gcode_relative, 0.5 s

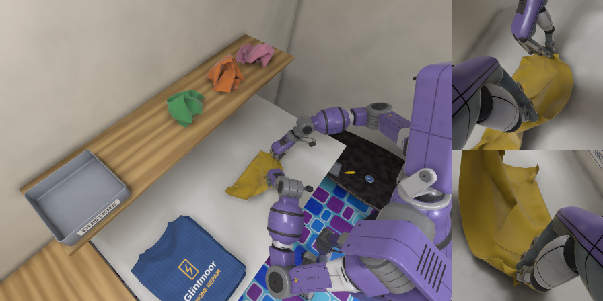R 501 -136 814, 0 0 -100, 47 88 0, 0, tips 16 40 124, 21 50 126, 3 47 126, -13 47 122. L 417 28 883, 0 0 -100, -77 64 0, 0, tips 12 -58 119, 20 -49 122, 2 -61 125, -13 -53 121. Base. Camera 288 509 1826, 36 -42 -83, -76 -65 0

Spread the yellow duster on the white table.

T1 G91 G1 X0.1 Y2.3 Z43.1
T2 G91 G1 X0.0 Y0.0 Z0.0 A0.0 B0.0 C0.0 S0.5
